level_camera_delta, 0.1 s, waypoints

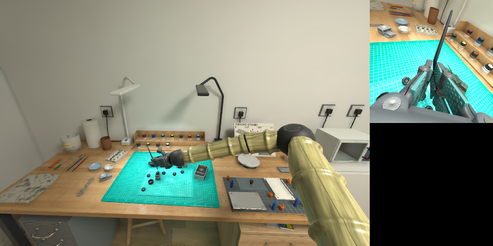R -181 557 730, -67 51 54, 63 -1 78, 7. Base. Camera 646, 0 38 93, 100 0 0

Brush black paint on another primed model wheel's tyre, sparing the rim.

R500501502499500499493 B500500500
